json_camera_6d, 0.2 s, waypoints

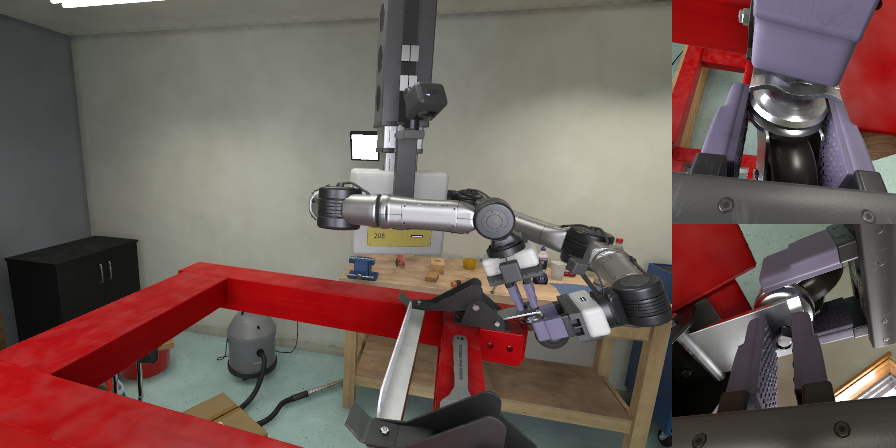R 369 148 725, 38 92 5, 81 -31 -50, 14. L 394 195 726, -87 34 35, 31 -18 93, 44. Base. Camera 1607, 3 -98 -20
{"right": {"position": [0.369, 0.148, 0.725], "rotation": [0.448, -0.237, 0.862, 0.808, -0.306, -0.504], "gripper": 0.014}, "left": {"position": [0.394, 0.195, 0.726], "rotation": [-0.381, -0.923, -0.048, 0.309, -0.176, 0.934], "gripper": 0.044}, "base": [0.000, 0.000, 0.000]}

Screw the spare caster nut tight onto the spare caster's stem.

{"right": {"position": [0.369, 0.149, 0.725], "rotation": [0.772, -0.348, 0.532, 0.509, -0.164, -0.845], "gripper": 0.000}, "left": {"position": [0.393, 0.193, 0.726], "rotation": [-0.381, -0.923, -0.049, 0.310, -0.178, 0.934], "gripper": 0.034}, "base": [0.000, 0.000, 0.000]}
